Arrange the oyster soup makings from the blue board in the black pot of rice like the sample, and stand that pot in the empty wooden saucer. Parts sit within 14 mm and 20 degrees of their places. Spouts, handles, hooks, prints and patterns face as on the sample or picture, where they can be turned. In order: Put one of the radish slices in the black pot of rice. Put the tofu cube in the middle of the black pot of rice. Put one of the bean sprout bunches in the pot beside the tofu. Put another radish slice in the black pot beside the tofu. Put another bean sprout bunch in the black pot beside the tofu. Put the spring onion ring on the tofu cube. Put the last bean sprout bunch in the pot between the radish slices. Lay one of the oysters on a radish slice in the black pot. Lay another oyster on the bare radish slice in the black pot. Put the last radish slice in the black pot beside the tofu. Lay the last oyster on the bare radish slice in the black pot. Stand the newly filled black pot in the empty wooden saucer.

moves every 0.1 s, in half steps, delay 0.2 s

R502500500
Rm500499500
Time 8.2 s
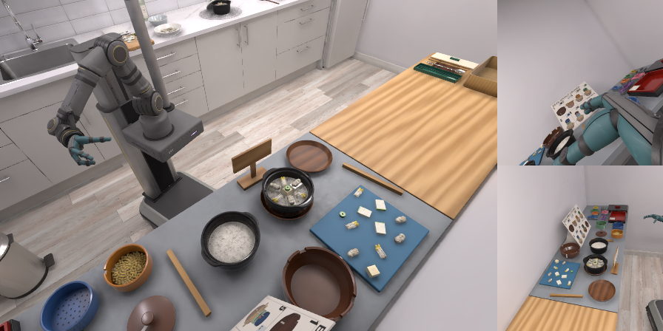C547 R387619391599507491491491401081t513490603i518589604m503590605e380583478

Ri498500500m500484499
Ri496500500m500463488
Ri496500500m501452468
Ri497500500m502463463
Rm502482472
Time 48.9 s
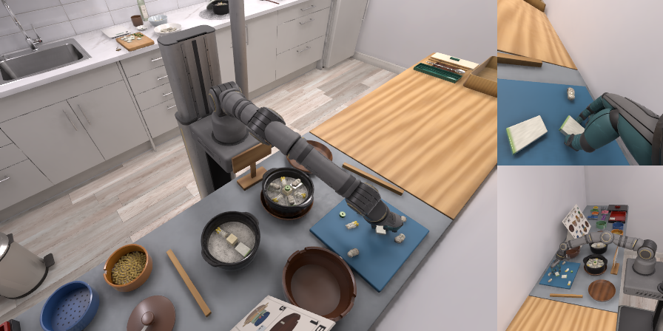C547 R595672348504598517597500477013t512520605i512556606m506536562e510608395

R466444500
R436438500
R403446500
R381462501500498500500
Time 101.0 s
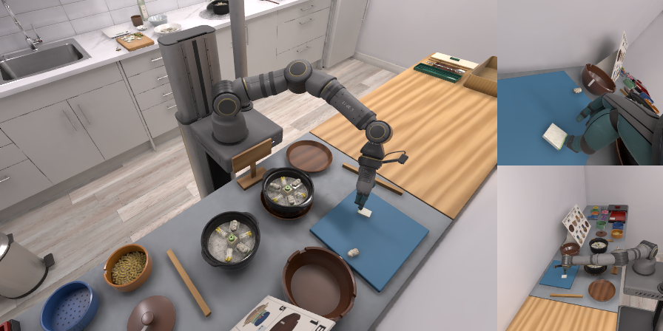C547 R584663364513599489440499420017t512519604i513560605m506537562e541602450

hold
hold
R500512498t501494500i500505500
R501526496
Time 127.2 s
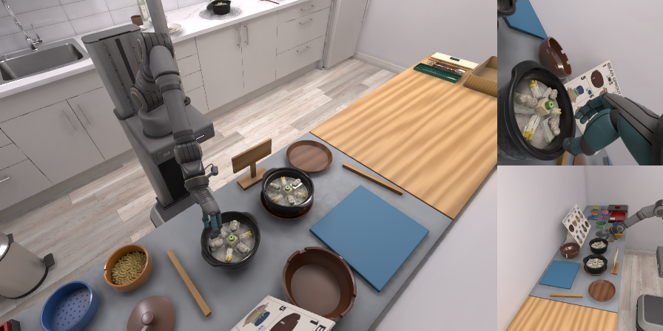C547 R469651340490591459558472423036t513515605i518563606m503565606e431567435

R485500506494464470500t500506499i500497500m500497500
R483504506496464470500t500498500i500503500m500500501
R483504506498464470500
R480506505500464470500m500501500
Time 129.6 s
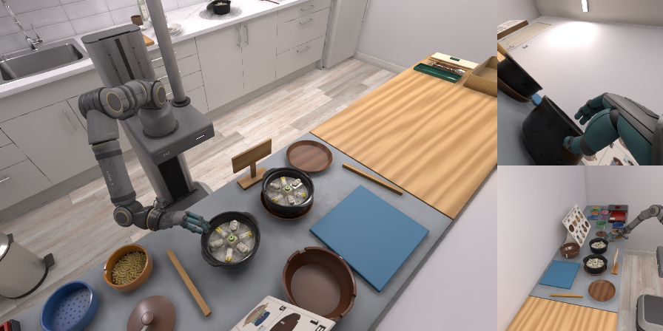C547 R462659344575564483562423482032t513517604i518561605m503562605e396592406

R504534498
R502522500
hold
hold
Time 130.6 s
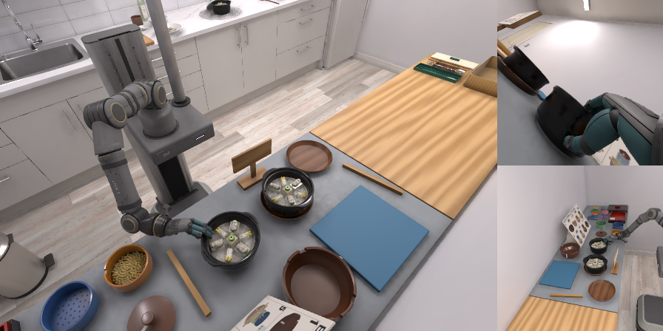C547 R463667344575564483562423482029t513519604i518561605m503560605e397599403

Rt500503500m500495500
Rt500503500m500500499
Rt500503500m500501499
Rt500503500
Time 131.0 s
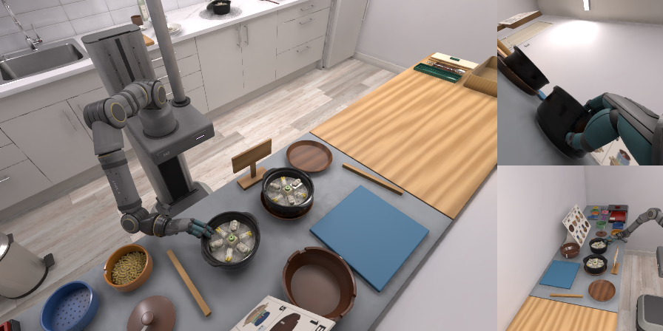C547 R463667344575564483562423482022t513524604i518562605m503555606e397599403

Rt500503500
Rt500503500
Rt500503500
Rt500503500
Rt500503500
Rt500501500
Rt500508497i500494499m500497499
Rt501515494i500489498m500494498
Rt501512495i500491498
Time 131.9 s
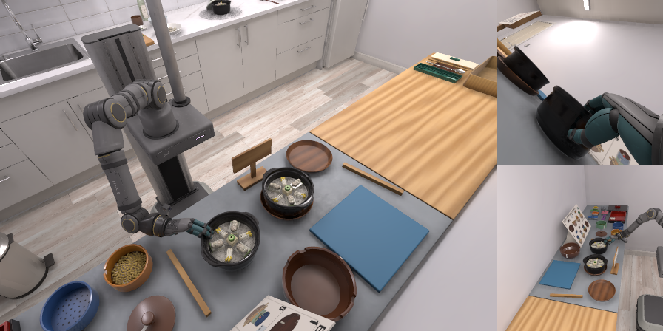C547 R463667344575564483562423482015t513531604i518560605m503556605e397599403

Rt501513495i499491498m500494498
R500496500t502516493i499489497m500493497
R500492500498500498500
R500484498498500496500t502518492i500489497m501493497
R500478498497500494500t502519491i500489497m501492497
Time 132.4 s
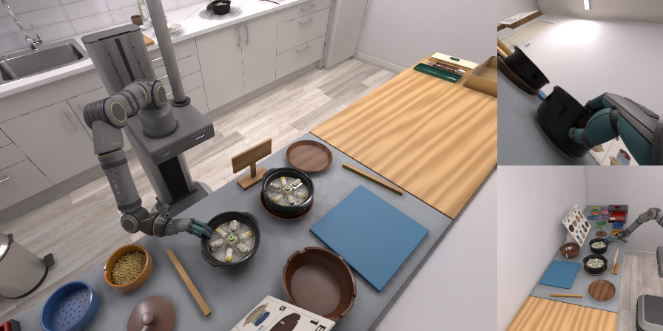C547 R463667344574565483562424482012t513532603i517558604m503555605e397598403

R500472500497500492500t503523490i500488497
R498472502497500492500t504526487i500486496m500491496
R498476502t504526488
R496480502497500492500
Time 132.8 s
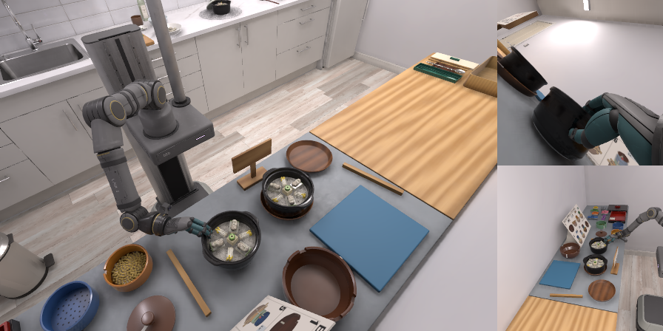C547 R463665344575564483561423482012t512531604i518557605m504555605e396597403

Rt506526487i499487496
R496490501499500490500
hold
hold
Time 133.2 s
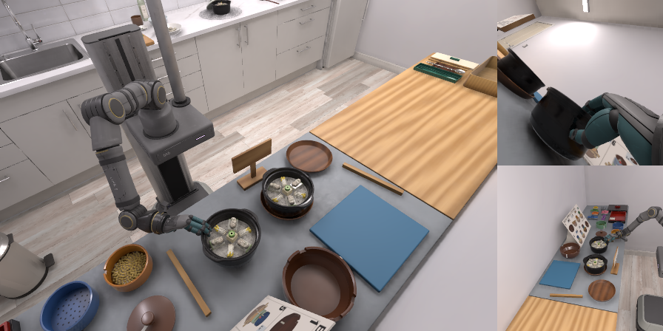C547 R463663344576563482561422483012t511530604i518556605m504554605e396595404

R498486502
R498476502t507526487
R498464502497500492500
R498454502
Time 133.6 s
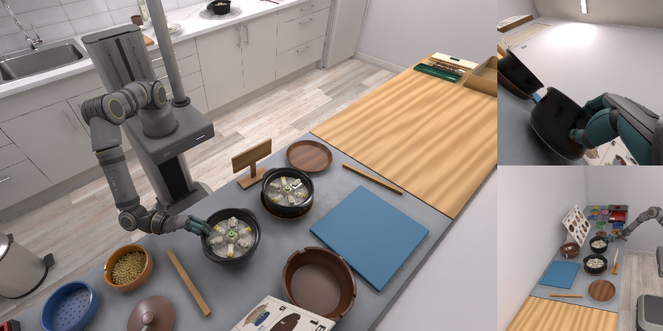C547 R463662344576562482560422483012t511531604i518557605m504554605e396596404

R498450502
R498448502
R498456502t508526487
R498464500
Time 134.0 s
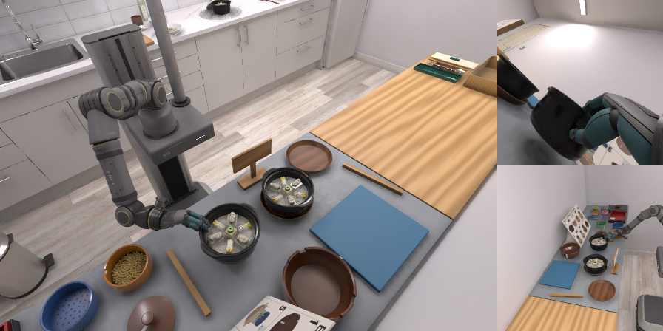C547 R463655344577561482559421483012t511531604i518557605m504554605e396592406

R498476502
hold
hold
hold
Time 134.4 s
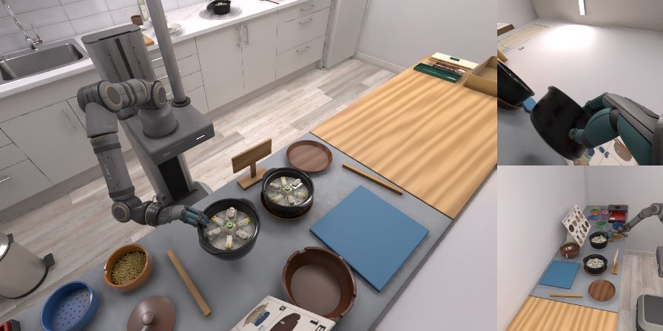C547 R463650344577561482559421483012t512531604i518557605m504554605e396588408

hold
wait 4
R498486502t509526487m500490495
R499476504
R499458504
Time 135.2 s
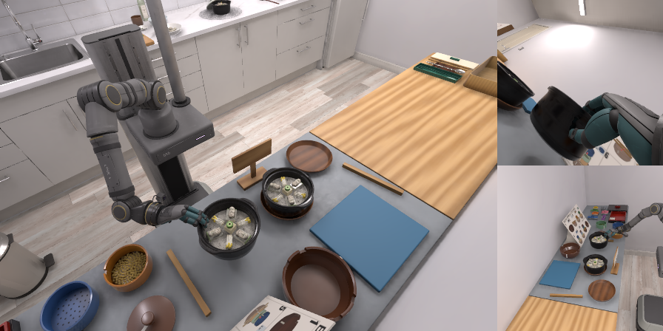C547 R463650344577561482559421483012t512531604i518557605m504554605e396588408

R496442502
R498424502
R498410500
R500406502
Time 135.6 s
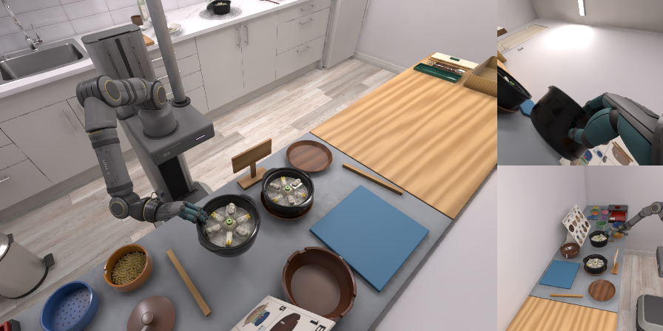C547 R463645344577561482559421483012t513530604i518557605m504554606e396584410

R501412504
R510426513
R523440521
R543460537
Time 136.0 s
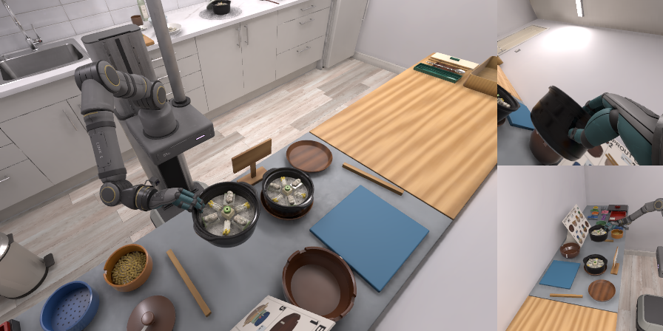C547 R463633344577561482559421483012t513530604i518557605m504554606e397576415

R563476550499502494500e513472527
R581488566499504494500e518470530
R590492577499506494500e522470533
R596494587499508494500e527470537
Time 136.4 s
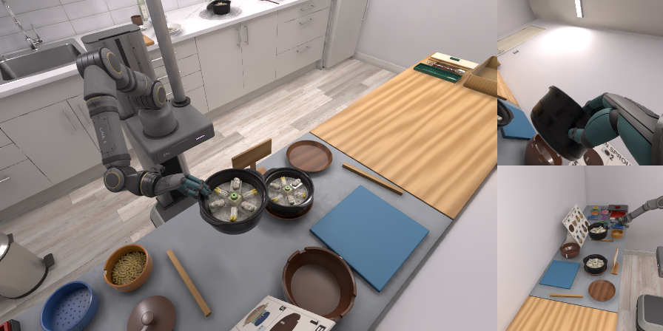C547 R470624349577561482559421483012t513530604i518557605m504554606e399570420

R596494591499510494500e529472539
R595494595499512494500e531472540
R591494597499514494500e533474540
R590492601497514494500e535476540
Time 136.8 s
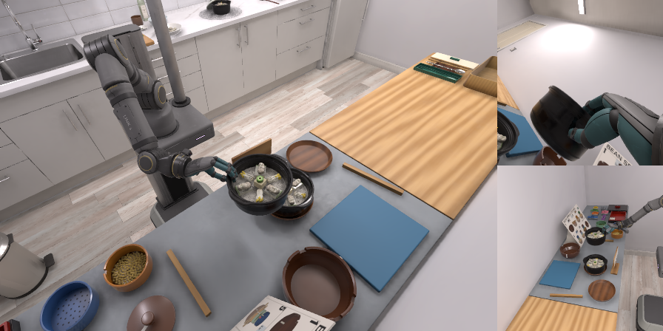C547 R487624363576561478558421480012t513530604i518557605m504554606e404565427

R586492604497514494500e537480538
R582492606499516494500e537484538
R578494609499516494500e539488535
R575494611499516494500e540492531
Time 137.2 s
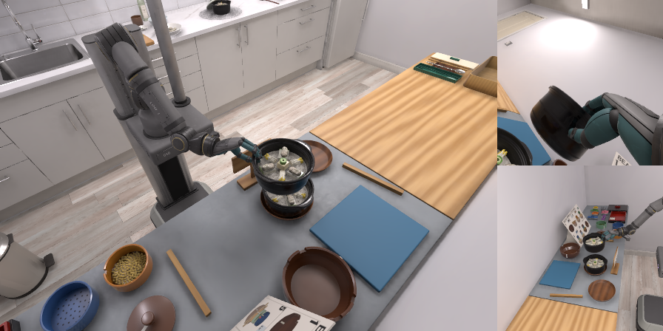C547 R503624380574561472556421475012t513530604i518557605m504554606e411561434

R571494614499516494500e542496527
R567492616499516494500e543500521
R565492617497514494500e546506516
R562492619498512496500t508526487m500490494e550510512
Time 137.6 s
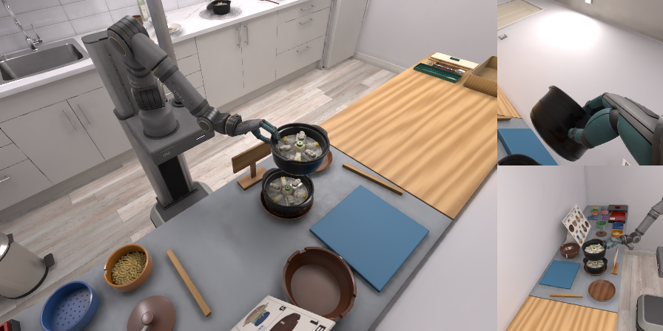C547 R518624399571561465553421470013t513530604i518557605m504554606e418559440

R558494620498512496500e553514507
R551494618497510494500
R546494611497508494500
R538500594
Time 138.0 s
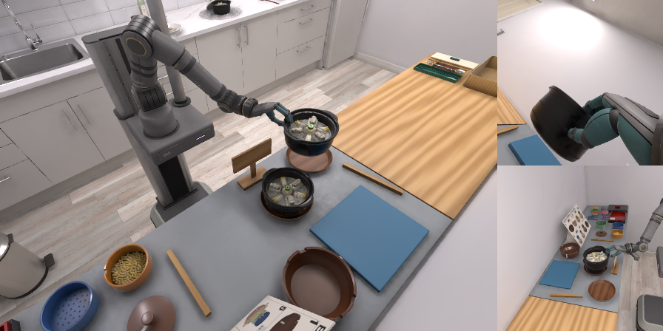C547 R528624417568561460551421466013t513530604i518557605m504554606e426561442

R530510577
R519526552
R510542533
R504560514
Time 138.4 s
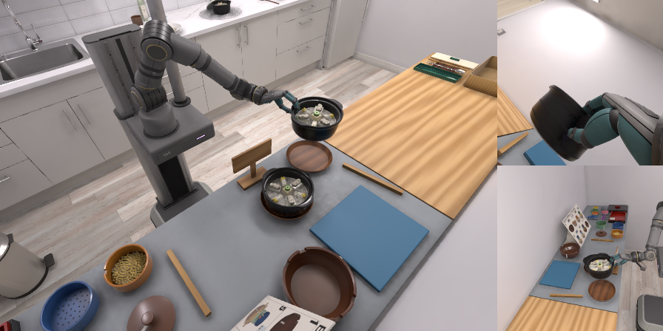C547 R537625437566561457550421464013t514530604i518557605m504554606e436565443

R501578506
R498594500
R496606501
R494602501
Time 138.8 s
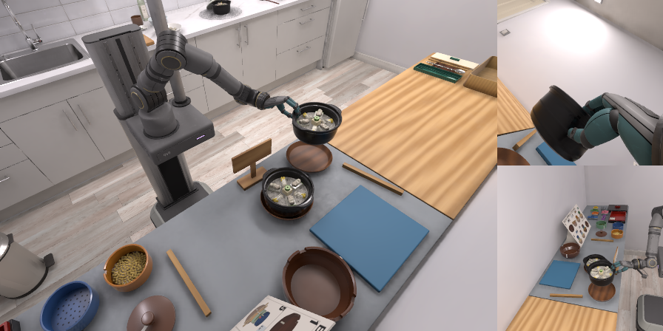C547 R539635441566561457549421464013t514530604i518557605m504554605e445572441

R494592501e547572488
R496572501498500498500e535560489
R496556499
R496538499500500500500
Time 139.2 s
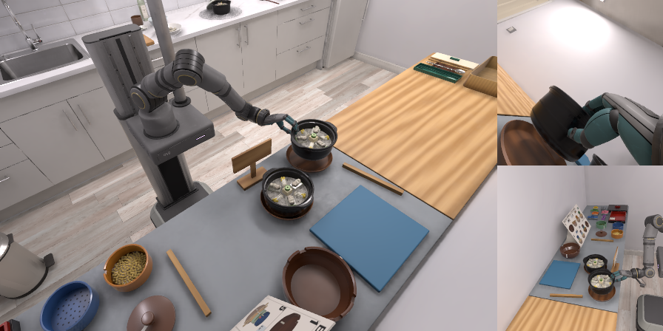C547 R539652441566561457550421464013t514530604i518557605m504554605e454585439

R496524501
R496514501500500498500
R498508500
R498506498
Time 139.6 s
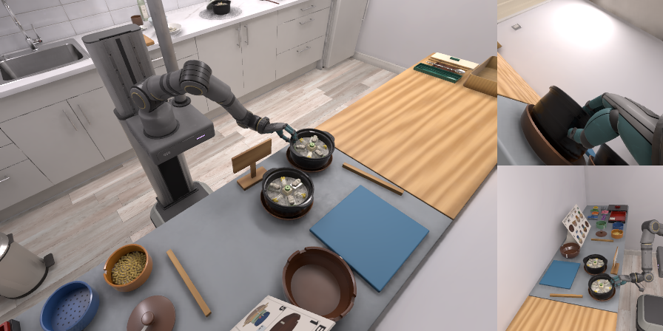C547 R539664441565563458551423463013t514530604i518556605m504554605e458591438

Ri499490497m500490494
R496498499
hold
hold
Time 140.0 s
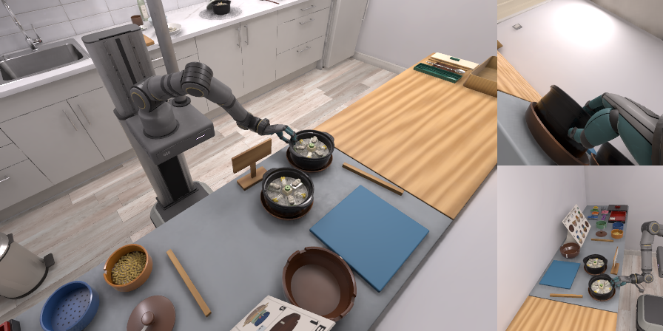C547 R539665441565563458551423463011t514531604i518555604m504554605e458593438

R498500498502500502500t505519492i500491498m500491496
R498498498t502507498i500497500m500497499
R498496498t500499500i500501500m500501500
R498492500t500498500
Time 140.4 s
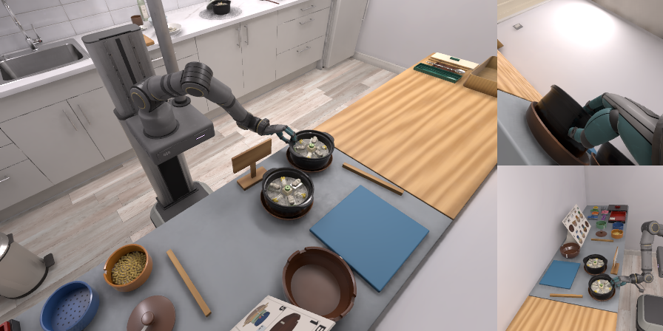C547 R539665441565564458552423463011t514531603i517556605m504554605e458592438

R498486500t500498500i500501500m500502500
R496478501t500498500i500502500m500502500
R494470501t500493500i500506500m500506500
R492462503t500491500m499506499
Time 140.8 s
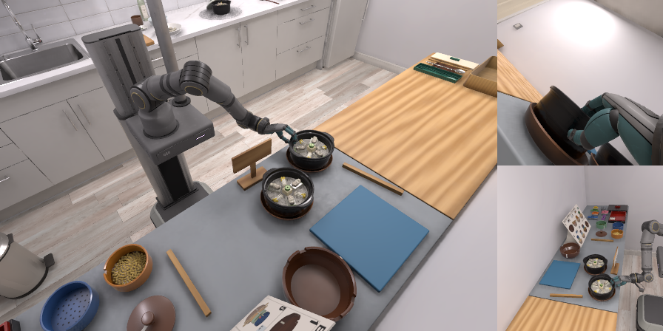C547 R539664441564564459552424462016t513528604i517558605m504556605e458591438

R490454503i500503500m499504499
R491448505i500499500m499500500
R492440503t499498501
R492434503i500497501
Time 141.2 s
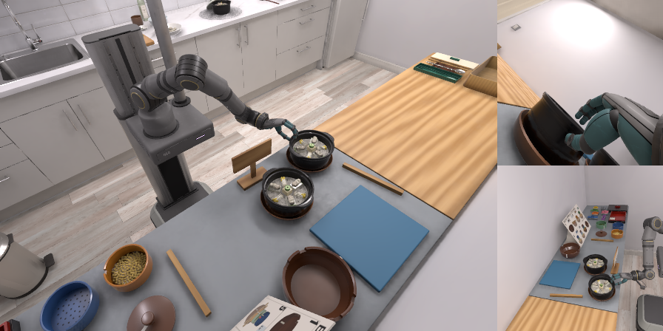C547 R538657442565564459552423462029t513520604i517563605m503562605e455587438

R492426503i500498500
R489418505
R487414506
R487418506e450448516
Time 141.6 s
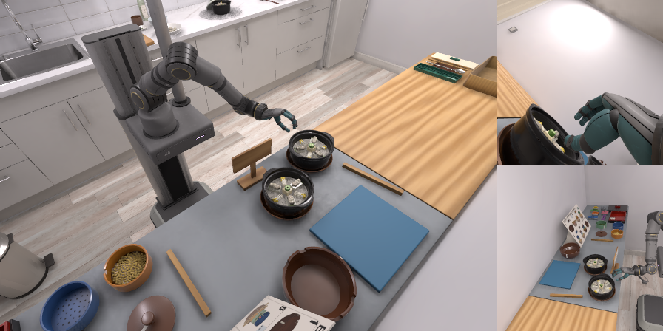C547 R537646443564564459552423462029t513519605i517560605m503560605e450578439

R490442503e463466511
hold
hold
hold
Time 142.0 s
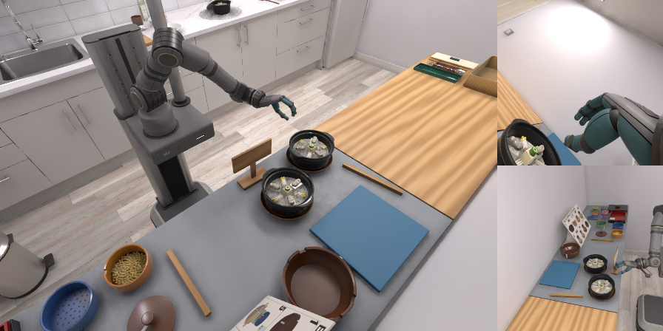C547 R535634444565564459552423462028t512519605i517560605m503560605e442569442

hold
hold
hold
R499498496
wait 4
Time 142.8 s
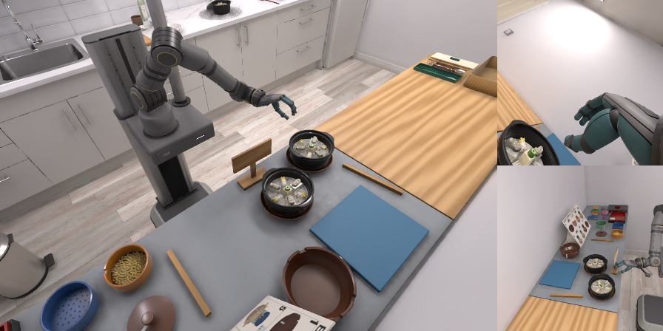C547 R535633444565564459552423462028t512519605i517560605m503560605e441569442

hold
hold
hold
hold
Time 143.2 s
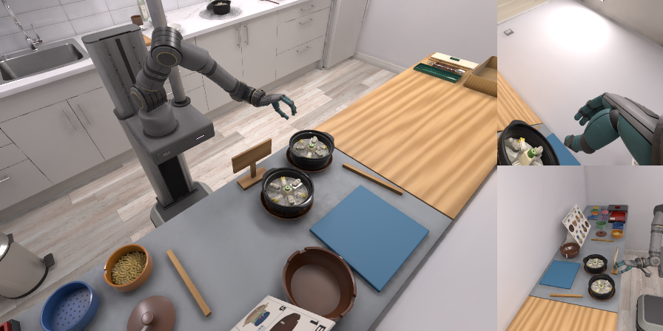C547 R535633444565564459552423462028t512519605i517560605m503560605e441569442

hold
hold
hold
hold
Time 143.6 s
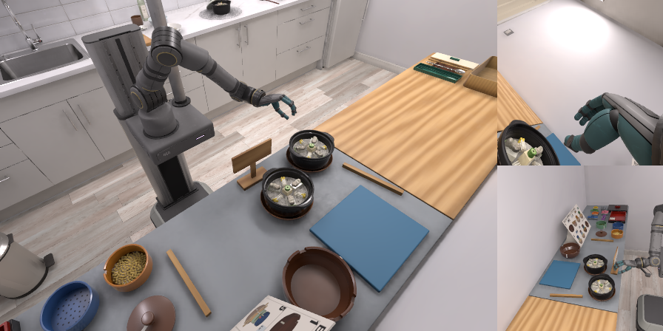C547 R535633444565564459552423462028t512519605i517560605m503560605e441569442

done
